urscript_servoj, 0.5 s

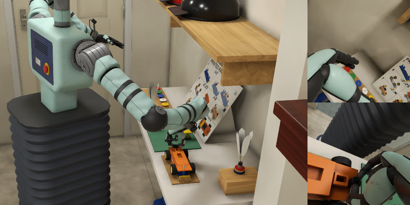R joints 17 60 -28 93 125 -109 -73, 330 -355 856, 6 -9 -99, -59 80 -11, 6, tips 14 25 90, 15 51 92, 6 36 55. L joints -43 125 10 123 96 29 86, 428 297 1106, 35 -90 -26, -84 -42 34, 81, tips 13 10 103, 18 -89 104, 3 -89 105. Torso joints 332. Base. Camera -620 -1516 1747, 53 74 -42, 82 -57 3
servoj([0.2996, 1.0500, -0.4913, 1.6265, 2.1830, -1.8957, -1.2689]) # right
rq_move(235) # right
set_thumb([0.014, 0.025, 0.090]) # right
set_index([0.015, 0.051, 0.092]) # right
set_middle([0.006, 0.036, 0.055]) # right
servoj([-0.7520, 2.1756, 0.1721, 2.1450, 1.6831, 0.4987, 1.4951]) # left
rq_move(0) # left
set_thumb([0.013, 0.010, 0.103]) # left
set_index([0.018, -0.089, 0.104]) # left
set_middle([0.003, -0.089, 0.105]) # left
set_torso([0.332])
set_base([0.000, 0.000, 0.0000])

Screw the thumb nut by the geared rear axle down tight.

servoj([-0.0407, 1.0825, -0.2406, 1.8325, 1.7935, -1.2416, -0.6116]) # right
rq_move(255) # right
set_thumb([0.015, 0.031, 0.088]) # right
set_index([0.017, 0.043, 0.088]) # right
set_middle([0.006, 0.037, 0.053]) # right
servoj([-0.7484, 2.1752, 0.1711, 2.1452, 1.6852, 0.4960, 1.4959]) # left
set_base([0.000, 0.000, -0.0001])
